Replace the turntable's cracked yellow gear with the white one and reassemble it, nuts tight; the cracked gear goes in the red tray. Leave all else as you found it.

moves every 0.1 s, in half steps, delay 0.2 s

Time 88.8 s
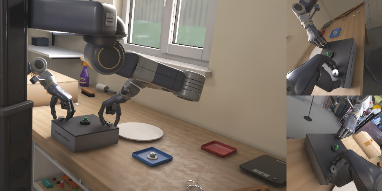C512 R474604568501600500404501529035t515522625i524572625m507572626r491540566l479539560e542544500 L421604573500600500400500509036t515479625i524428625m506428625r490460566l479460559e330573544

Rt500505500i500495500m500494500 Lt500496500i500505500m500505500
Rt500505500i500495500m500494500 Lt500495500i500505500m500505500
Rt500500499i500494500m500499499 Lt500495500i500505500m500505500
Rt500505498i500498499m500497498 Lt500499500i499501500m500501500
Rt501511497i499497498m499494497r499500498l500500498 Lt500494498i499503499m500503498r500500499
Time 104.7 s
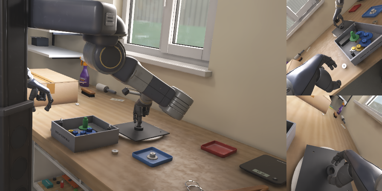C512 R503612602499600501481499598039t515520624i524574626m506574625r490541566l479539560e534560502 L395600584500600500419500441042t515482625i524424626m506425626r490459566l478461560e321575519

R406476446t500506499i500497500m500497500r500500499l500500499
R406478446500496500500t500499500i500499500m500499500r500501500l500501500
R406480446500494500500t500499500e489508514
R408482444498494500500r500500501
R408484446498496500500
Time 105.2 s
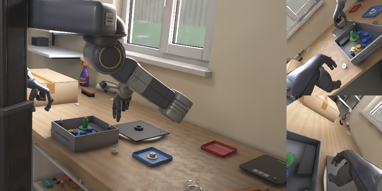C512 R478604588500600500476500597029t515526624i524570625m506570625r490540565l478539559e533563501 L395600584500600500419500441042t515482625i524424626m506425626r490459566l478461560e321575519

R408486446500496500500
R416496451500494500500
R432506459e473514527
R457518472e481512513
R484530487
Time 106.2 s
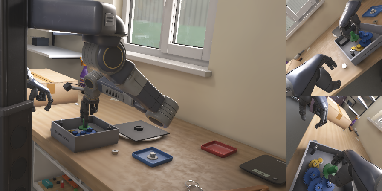C512 R448606571500600500471500596032t515523624i524570625m506570625r490540566l478539560e524570508 L395600584500600500419500441042t515482625i524424626m506425626r490459566l478461560e321575519

Rt500505500i500495500m500495500
Ri500495500
Rt500504500i500495500m500495500
Rt500504500i500495500m500495500
Rt500504500i500494500m500495500
Rt500504500i500494500m500495500
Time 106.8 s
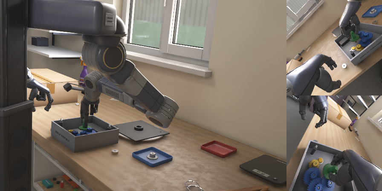C512 R448607571500600500471500596022t515528624i524565626m506565625r490540566l478539560e524570508 L395600584500600500419500441042t515482625i524424626m506425626r490459566l478461560e321575519

Rt500499500i500494500m501500500
Rt500505499i499498499m500498499r500500499
Rt501513496i499496497m500495497r500500497l500500498
Rt502516495i499495497m499494497l501500497 Lt500498500i500504500m500502500
R500484498t502512497i499495498r500500497 L518494491500504500500t500497499i500503499m500502499
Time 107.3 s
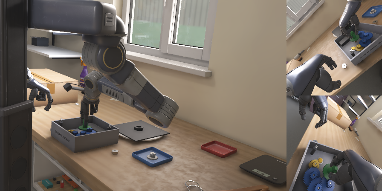C512 R448607571500600500471500596017t515529625i524559626m507562625r490540566l478539560e524570508 L395600584500600500419500441042t515482625i524424626m506425626r490459566l478461560e321575519

R502460498i499494498r500500497l501501497 L543488484500508500500t500498500m500501500
R522448491t501511497i498493498m500494498 L571488475500512500500t500497500i500503500m500502500
R551446480t501512496r500500497l500500498e539472476 L591496468500516500500t500491499i500506500m500504499r500500498l500499498
R575456471r500500497l500500498e550472446 L601502464500518500500t500499500i500501500m500501500r500501500l501500499
R587472467t501513496m500494498l500500498e551478420 L606504462500518500500t500501500i500499500m500501500l501500500
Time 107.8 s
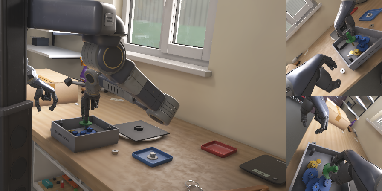C512 R449600570500600500471500596014t515531624i524560625m506561625r491540561l479540555e525567509 L404599581500600500416500446036t515479624i524428625m506427625r490459566l478461560e324576525

R591488466t501514496i499492498m500493497r499501497l500501498e544482402 L604508462502518500500i500498500r500500501l500500501
R593500466l500501498e536484391 L602512462502518498500t500501500l500500501
R591514466e524486387 L602514462500518498500
R587528465t501515496r500501499l500501499 L599516464500518500500
R581544469 L589522467500516500500
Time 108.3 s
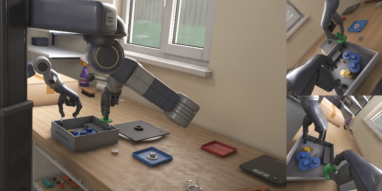C512 R473594562500600500471500596014t515531624i524560626m506561625r490541557l478541552e537562486 L432601571500600500408500461032t515477624i524430625m506429625r490460566l479461559e339580544

R571560475 L573528473500514498500
R551572482t501516495i498492497m499492497r500502499 L543532484
R531578487 L514534493502504498500
R514568493 L500526498
R504548496 L496512500
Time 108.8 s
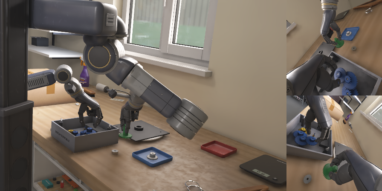C512 R493608555500600500471500596014t515531624i524560626m506561625r490542556l478542551e536561460 L454608564499600500404499473032t515477624i524430625m506429625r490460566l479461560e355582553

R500526498
R498510500 L498500500
hold
hold
hold
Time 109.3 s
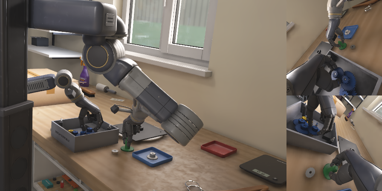C512 R496619554500600500471500596014t515531624i523560625m506561625r490543556l478542551e533564457 L454611564500600500403500474032t515477624i524430625m506429625r490460566l479461560e355583551

hold
hold
R496498500
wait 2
Rt501515495m500493497 Lt500499500i500501500m500501500
Rt500507498i500497499m500497499 Lt500496500i500505500m500504500
Rt500499500i500501500m500501500 Lm500504500
Rt500498500i500502500m500502500 Lt500496500i500505500m500504500
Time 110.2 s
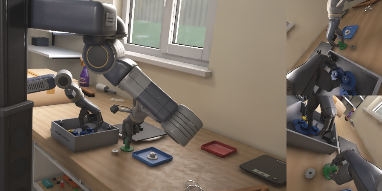C512 R495619554500600500471500596014t515531624i523560625m506561625r490543556l478542551e533564457 L454612564500600500403500474031t515476624i524430625m506430625r490460566l479461560e355583551

Rt500497500i500503500m500503500 Lt500496500i500505500m501504500
Rt500497500i500504500m500504500 Li500505500m501504500
Rt500494500i500508500m500507500r500499502l500499501 Lt500496500i500505500m500505500
Rt500496500i500507500r500498506l501498505 Lt500496500i500505500m500505500
Rr500499504l500499503 Li500505500m500505500
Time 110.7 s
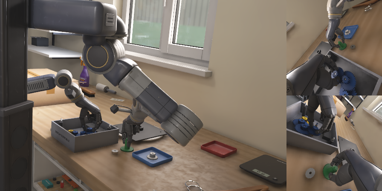C512 R495619554500600500471500596023t515527624i524564626m506565625r490543556l478542551e533564457 L454611564500600500403500474018t515470624i524439625m507437625r490460566l479461560e355583551

Rm501501500r500497504l501499505 Lt500499500i500501500m500501500
Rr500498504l500499504 Lt500492498i499503499m500503499r500500499l500500499
Lt501485495i499505497m499505497r500500497l500500497
L498498498t501482494i499508497m499507496l501500497
R498482498r500500502l501500501 L498482498t502484495r500500497
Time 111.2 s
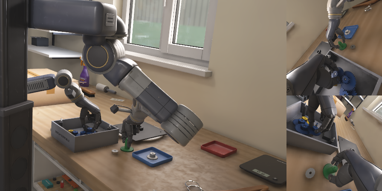C512 R495619554500600500471500596031t514524624i524570626m506570625r490539563l478539558e533564457 L454611564500600500403500474013t515469624i524442626m507440626r490460566l479461559e355583551

R498460498 L498456500t502484495i498509497m500508497r500500497l501499497e505484526
R480444499r500501501e513486517 L488436512r500500497e501472536
R450440500500504500500r500501501e507504532 L473424529r500500497l500500498e491468538
R424450501500508500500 L452438550r500500497l500500498e471470523
R406464504500508500500 L435464568e454476504
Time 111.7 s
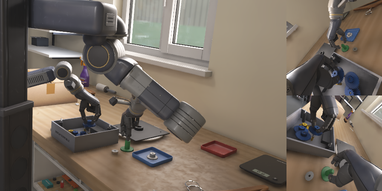C512 R492610554500600500472500596032t514523624i524570626m507570625r490540565l479539559e535562459 L453601566500600501403500474011t515467624i524442625m506441625r490460561l479460554e355580555

R396478504500508498500 L429488575
R394486504500508498500 L427508577r499499498l500499499
R394496502500508500500 L429522575
R396506502500508500500 L433534573
R414522503500508500500 L437548568r500499499l500499499
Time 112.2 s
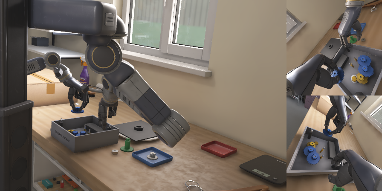C512 R466603555501600500479500598032t514523624i524570626m507570625r490540566l479539559e529574477 L435596585500600500403500474011t515467624i524442625m506441625r490459558l479460552e344575555

R438536500 L439558564e481504479
R466540499502502500500 L450570552e489506480
R488536498 L462580541t501484495r500498499e499512480
R500526498 L477572523
R502512498 L490554510
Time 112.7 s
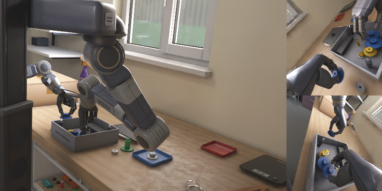C512 R448611556501600500484500599032t514523624i524570626m507570625r490540566l479539559e515584489 L419612603500600500403500474011t515467624i524442625m506441625r490458556l478458551e337576548

L498532500500500500500
L500514498
R500500498t501500500
L500500498
hold
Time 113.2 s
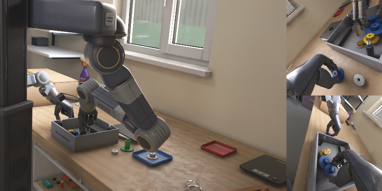C512 R448613556501600500484500599032t514523624i524570626m507570625r490540566l479539559e516584488 L417623605501600500403501474011t515467624i524442625m506441625r490457556l478458551e339579545

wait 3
R502502498
hold
hold
Rt500501501i500498500m500498500 Lt502486495i498508497m500507497
Rt500504500i500494500m500495500 Lt501493498i499504499m500503499
Rt500505500 Lt500501500i500499500m500499500
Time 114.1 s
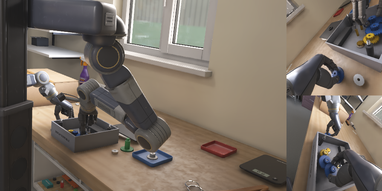C512 R449613556500600500484500599031t515523624i524570626m507570625r490540566l479539559e516584487 L417623605500600500403500474011t515467624i524442625m506441625r490457556l478458551e339579545

Rt500506500i500494500m500495500 Lt500502500i500498500m500498500
Rt500505500i500494500m500495500 Lt500503500i500497500m500497500
Rt500505500i500494500m500495500 Lt500504500i500496500m500496500
Rt500505500i500494500m500495500 Lt500509500i500489500m500491500r500501502l500501502
Rt500505500i500497500m500495500 Lt500510500i500488500r500502506l501503503
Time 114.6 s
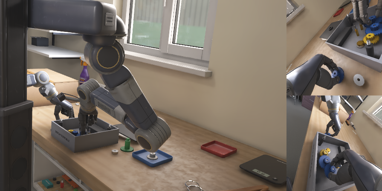C512 R449613556500600500484500599019t515529625i524563626m507563625r490540566l479539559e516584487 L417623605500600500403500474015t515469624i524440625m506438625r490457556l478458551e339579545

Rt500500499i500499500m500495500 Lt500509500i500489500r500501504l500502505
Rt500507498i499495498m500498499 Lt500506500r500503504l500501503
Rt501514496i498492497m499495497r500500497l500500498 Lt500499500i500501500r500502504l500500502
Rt501520494i498489496m499493496 Lt500496500i500504500l501500502
Rt502519494i498490497r500500497l501500497
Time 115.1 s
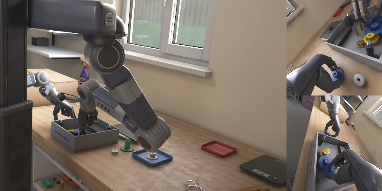C512 R449613556500600501484500599014t515530625i524560626m507558626r490540566l479539559e516584487 L417623605500600500403500474038t515481624i524426625m506430625r490459561l478461556e339579545

Rr500500497 Lm500499501r500500502l500500502
Rl501500498 Lt500498500m500501500r500499502l500500502
Rr500500497l500500498 Lt501492499i499504499m500504499r500499499l501500500
Lt501485497i499507499m500507498r500500497l501499497
R502488498i498490496r500500497l500500498 L500484498t500502500i500499500m500498500r500500499l501500500
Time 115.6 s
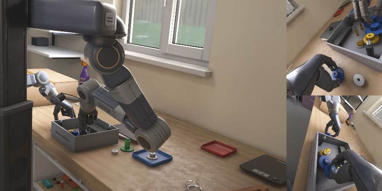C512 R449613556500600500484500599011t515532624i524559626m506558625r491540561l479540555e516584487 L417623605500600500403500474031t515476624i524430625m506430625r490460566l478461559e339579545

R502466498 L502460496t499507501m500496501r500500502l500500502
R515448487r499501498l500501498 L509436484500496500500t499509502r500500502l500500502
R537442471 L517424467500494500500r500500502l500500502
R560454460 L526430445500494500500l500500501e492492506
R574478449t501518494r500501499l500501499 L537446427500494500500
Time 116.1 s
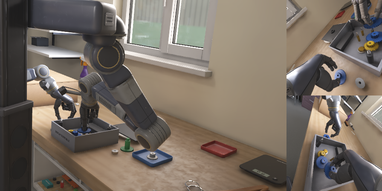C512 R451605554500600500484500599011t515533624i524559626m506558625r490540558l479540553e516583489 L418613603500600500404500472031t515476624i524430625m506430625r490460566l479461559e338578546

R580498443e570434395 L541466416500494500500
R580510443 L544480412500494502500
R578520445r500501499 L546492410500494502500
R578526445 L546502410500494500500
R574534447e522382395 L544514412500494500500
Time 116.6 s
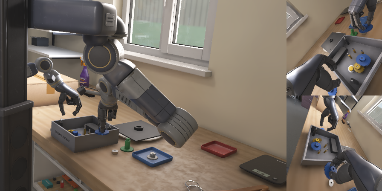C512 R472603540500600501484500599011t515533624i524559626m506558625r490541557l478541552e532569465 L429602582500600500406500467032t515477624i524430625m506430625r490460566l479461560e339580544

R570542451e525372433 L541524414500494500500
R562552458e512404456 L533534433498494500500
R549562466e495452466 L520542459
R529556479e489494480 L509542480500498500500
R510540490 L500536492
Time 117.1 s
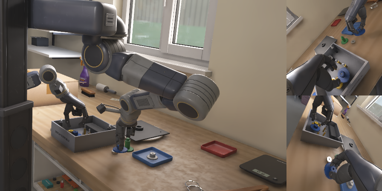C512 R491615527500600500484500599011t515533624i524559626m506558625r490542556l478541551e537540441 L439608561500600500408500461032t515477624i524430625m506430625r490460566l479461560e346587536

R500524498 L498522498
R498512500 L498510500
hold
hold
L496502498
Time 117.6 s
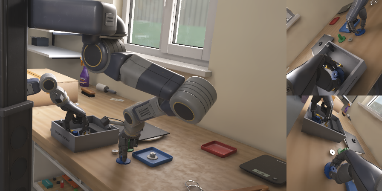C512 R493623525500600500484500599011t515533624i524559626m506558625r490542556l478541551e535541438 L440615559500600500408500461032t515477624i524430625m506430625r490460566l479461560e344588533

Rt501513496i499492498m500494497r500501500 L494502498t500495500i500503500m500503500
Rt500505499i500497499m500498499 L494502498i500499500m500504500
Rt500499500i500501500m500501500r500499500 Lt500495500m500504500
Rt500498500i499503500m500502500r500499500 Lt500495500m500504500
Rt500497500i499504500m500503500 Lt500496500m500504500
Rt500496500i500504500m500504500 Lt500496500i500499500m500504500
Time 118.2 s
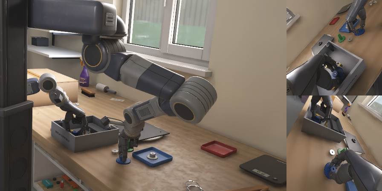C512 R493623525500600500484500599012t515532625i525559626m506559625r490542556l478541551e535541438 L440615559500600500408500461027t515472624i524428625m506434625r490460566l479461560e343587533

Rt500490500i500511500m500510500r500500503l500499501 Lt500496500m500504500
Rt500489500i500511499r500499504l501498506 Lt500496500m500504500
Rt500490500i499510499r500499507 Lt500498499i500501500m500501500
Rt500496500i500504500l500499503 Lt501492497i499504499m500503498r500499498l500500498
Rt500502500i500499500r500500504l500500502 Lt501485495i499507499m500506497r500500497
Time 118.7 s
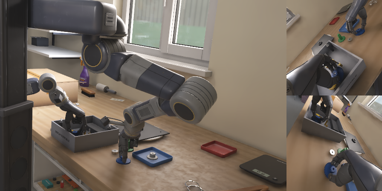C512 R494623525500600500484500599031t515523624i524570625m506569625r490541559l478540553e535541438 L440615559500600500408500461021t515468625i524427625m506438625r490460566l479461560e343587533

Rt500504500i500497500l500500502 Lt501484495i499508499m500507497l501500497
Rt500504500i500497500r500500502 Li499509498r500500497
Rl500500502 Li499510498r500500497l501499497
R498496498 L498498500r500500497
R496474500 L498476500r500500497l500500498
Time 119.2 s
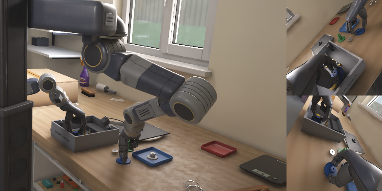C512 R494623525500600500484500599033t515522624i523571625m506570625r490541565l479539559e535541438 L440615559500600500408500461018t516466624i524427625m506439624r490460563l479461557e343587533

R490450506 L494450502t500489496i500503499r500500497l500500498
R467440521500498500500 L473434513t499488496i500501500m499508497l500500498
R442440538 L447432528t499490497i500501500r499499498l500499498
R424448551500498500500 L424446541t499493498i500500501m500508497r499499498
R416460557500498500500 L410464548t499491497i500501500l500499499
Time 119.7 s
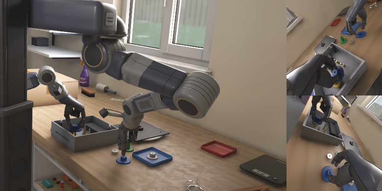C512 R491614528500600500484500599032t515523624i524571625m506571625r490540566l478539560e538538441 L437606560499600500408500461013t517464623i523434624m506438625r491460559l479460553e344587534

R412472557500498500500 L404480550t499489496i500502499m500509496r500499499l500499499
R412480557500498500500e472596641 L404490550t498491497i500501499
R414486559500498498500 L404498550t498493498m499508497r500499499
R412490559500496498500 L408504550i500499500m500507497r500499499
R410496558 L424510541t498496499i500498501m500506498
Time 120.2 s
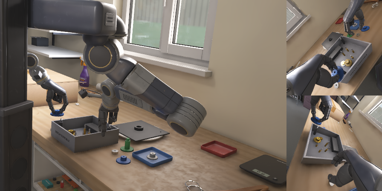C512 R468604543500600500482500598032t515523624i524571625m506571625r490540566l478539560e537563471 L413597574500600500408500461012t516464624i523435624m506438625r490459557l478458551e329579530

R412504559500498500500e426540605 L445514530t498498499i500497501m500505498r500499500
R412514557e430524593 L469512515t498497499
R416524553502496500500e437514578 L490508504t498495499i500499500
R436538540 Li500501500
R459550526
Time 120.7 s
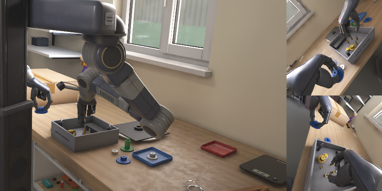C512 R444605560501600499480502598032t515523624i524571625m506571625r490540566l478539560e518577503 L395600584500600500408500461016t515466624i523432625m506439625r490458556l478458551e323575522

R481548513
R496536502502498502500
R502520498
R502508498 L500500498t500494498m500506498
L500500498
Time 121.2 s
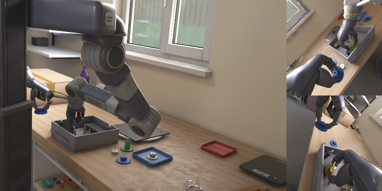C512 R434616567500600499478501598032t515523624i524571625m506571625r490540566l478539560e510581508 L395600584500600500408500461015t515466624i523433625m506439625r490457556l478458551e323576522

hold
R500502498
R500502498500500500500
Rm501501501
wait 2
Rm500502502
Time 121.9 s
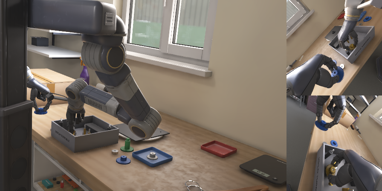C512 R434617567500600500478500598032t515523624i524571625m506569625r490540566l478539560e510581507 L395601584500600500408500461015t515466624i523433625m506439625r490457556l478458551e323576522

L502498498
hold
Rm500503501
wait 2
R502504496
R502504494t500504500i500497500m500498501
Rt500505500i500496500m500496501
Rt500505500i500496500
Rt500505500i500496500m500495500
R500502496t500504500i500496500m500495500
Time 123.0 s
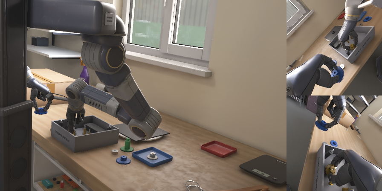C512 R434617567500600500478500598027t515526624i524568625m506569625r490540566l478539560e510581507 L395600584500600500408500461015t515466624i523433625m506439625r490457556l478458551e323576522

Rt500499500i500496500
Ri500501500m500496500
Ri500501500m500496501
Rm500496501
Rm500498500
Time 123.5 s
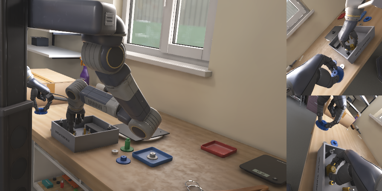C512 R434617566500600500478500598019t515528625i524564625m506560625r490540566l478539560e510581507 L395600584500600500408500461015t515466624i523433625m506439625r490457556l478458551e323576522

Rt500506499i500497500m500499499l501500499
Rt501512497i499494499m500497498r500500497l501500497
R502498496t501516496i499493498m500495498
R502478498m500495498r500500497l500500497
R504452498500502500500r500500497l500500498e503488522
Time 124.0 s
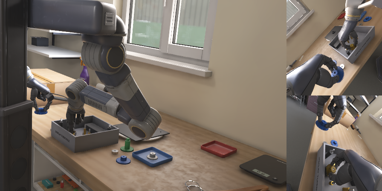C512 R434617566500600500478500598018t515528624i524564626m506558625r490540565l479539559e510581507 L395600584500600500408500461015t515466624i523433625m506439625r490457556l478458551e323576522

R526434499500510500500l500500498e509484520
R552430502500518500500r499500497l501501498e518484507
R578442503500522500500e531488483
R594460502500522500500r500501497l500501498e539490464
R602476502500522500500e542492450
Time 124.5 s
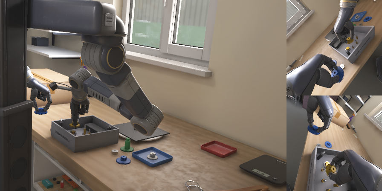C512 R440605567500600500485500599017t515529625i524565626m506558625r490540560l479540555e512578510 L395600584500600500408500461015t515466624i523433625m506439625r490457556l478458551e323576522

R604486504500522498500r500501498l500500498e538494443
R604492504500522498500e534494441
R604494504500522500500e530494441 L500500498
R606498504500522500500r500501499l500501499e524494443
R606500504500522498500e520494447
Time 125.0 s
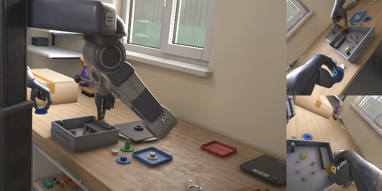C512 R467598568500600500506500600017t515529625i524565626m506558625r490541557l479540552e523576496 L395600584500600500408500461015t515466624i523433625m506439625r490457556l478458551e323576522

R604502502500522498500e516494451
R604504502500522500500e512492454
R604506504500522500500e510492460
R604506504500522498500e509492468
R604508504500522498500e507492474
